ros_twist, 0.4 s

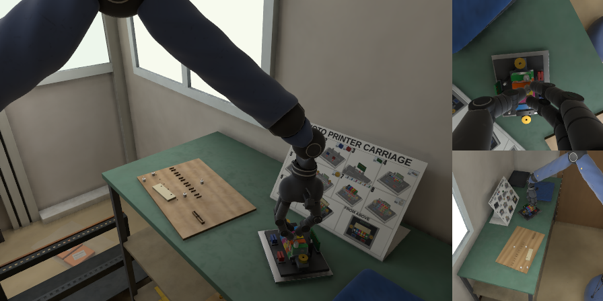R -134 -1050 110, 2 3 -100, 45 89 4, 1, tips 0 -14 176, 15 13 179, -15 8 176. Base. Camera -691 -567 736, 79 -39 -47, -45 -89 -1

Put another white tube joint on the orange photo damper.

twist: {linear: {x: 0.002, y: -0.007, z: -0.018}, angular: {x: 0.30, y: 0.03, z: 0.00}}
gripper: {position: 0.000}
thumb: {thumb_x: 0.000, thumb_y: 0.000, thumb_z: 0.000}
index: {index_x: 0.000, index_y: 0.000, index_z: 0.000}
middle: {middle_x: 0.000, middle_y: 0.000, middle_z: 0.000}
cmd_vel: {linear: {x: 0.000, y: 0.000}, angular: {z: 0.000}}
